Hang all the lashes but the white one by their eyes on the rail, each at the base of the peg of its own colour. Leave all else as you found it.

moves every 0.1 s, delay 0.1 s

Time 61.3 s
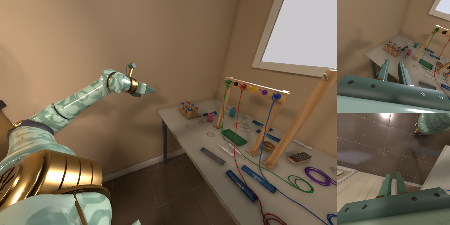C530 R655579174500600500421500562015e599540131 L477545395555542572579500439024e394552316 E548530

B518500522
B521500526
B524501530
B527501533
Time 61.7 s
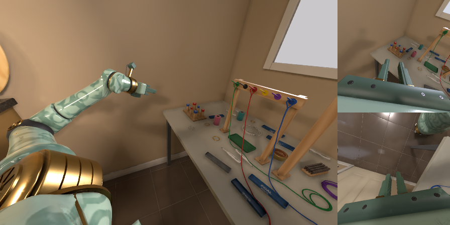C530 R655580174500600500421500562015e599540131 L477545395555542572579500439024e394552316 E548530

B530501536
B532502539
B533502541
B533502542
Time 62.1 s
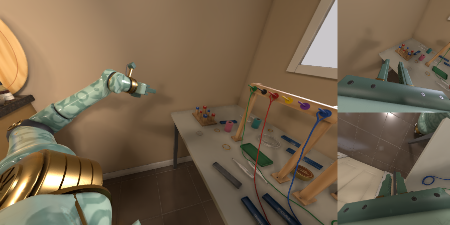C530 R655579174500600500421500562015e599540131 L477546395555542572579500439024e394552316 E548530

B533502542
B533501541
B532501540
B531502539
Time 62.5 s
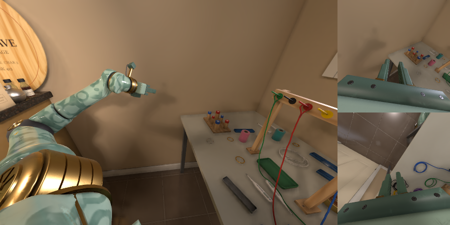C530 R655579174500600500421500562015e599540131 L477546395555542572579500439024e394552316 E548530

B530502537
B528501534
B524501530
B521501526
